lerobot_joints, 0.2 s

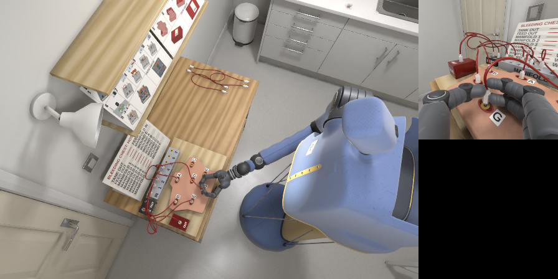R joints -7 21 -47 111 2 -14 102, 553 159 899, 68 70 -22, 71 -71 -5, 1, tips 0 -15 159, 15 5 162, -15 12 159. Torso joints 915. Base. Camera 389 439 2438, 14 -35 -93, -93 -37 0
{"j1.pos": -7.2, "j2.pos": 21.2, "j3.pos": -46.6, "j4.pos": 111.2, "j5.pos": 2.0, "j6.pos": -13.7, "j7.pos": 101.8, "grip.pos": 1, "thumb_x.pos": 0.0, "thumb_y.pos": -15.1, "thumb_z.pos": 159.0, "index_x.pos": 15.2, "index_y.pos": 5.3, "index_z.pos": 161.8, "middle_x.pos": -15.2, "middle_y.pos": 11.9, "middle_z.pos": 159.0, "t1.pos": 915.0, "forward.pos": 0.0, "left.pos": 0.0, "turn_left.pos": 0.0}

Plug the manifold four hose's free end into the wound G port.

{"j1.pos": -7.3, "j2.pos": 21.2, "j3.pos": -46.6, "j4.pos": 111.0, "j5.pos": 2.1, "j6.pos": -12.9, "j7.pos": 101.5, "grip.pos": 0, "thumb_x.pos": 0.0, "thumb_y.pos": -2.2, "thumb_z.pos": 151.0, "index_x.pos": 15.2, "index_y.pos": -5.3, "index_z.pos": 154.4, "middle_x.pos": -15.2, "middle_y.pos": 1.4, "middle_z.pos": 154.2, "t1.pos": 915.0, "forward.pos": 0.0, "left.pos": 0.1, "turn_left.pos": 0.0}
